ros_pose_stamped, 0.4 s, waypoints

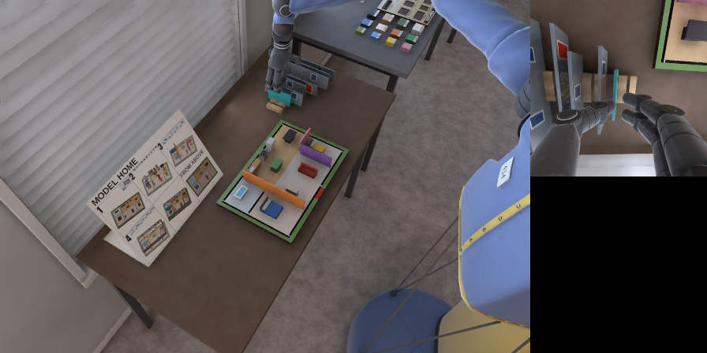R 794 -639 101, 2 6 -100, 28 96 7, 9, tips 0 -16 177, 15 15 178, -15 15 178. Base. Camera 526 592 1285, 14 -55 -82, -97 -26 1
pose: {position: {x: 0.7937, y: -0.6393, z: 0.1008}, orientation: {x: 0.139, y: 0.990, z: 0.033, w: 0.006}}
gripper: {position: 0.0089}
thumb: {thumb_x: 0.0000, thumb_y: -0.0162, thumb_z: 0.1769}
index: {index_x: 0.0152, index_y: 0.0154, index_z: 0.1780}
middle: {middle_x: -0.0152, middle_y: 0.0151, middle_z: 0.1778}
base: {forward: 0.0000, left: 0.0000, turn_left: 0.000}

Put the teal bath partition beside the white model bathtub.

pose: {position: {x: 0.7923, y: -0.6450, z: 0.0831}, orientation: {x: 0.139, y: 0.990, z: 0.033, w: 0.005}}
gripper: {position: 0.0096}
thumb: {thumb_x: 0.0000, thumb_y: -0.0161, thumb_z: 0.1769}
index: {index_x: 0.0152, index_y: 0.0162, index_z: 0.1779}
middle: {middle_x: -0.0152, middle_y: 0.0153, middle_z: 0.1778}
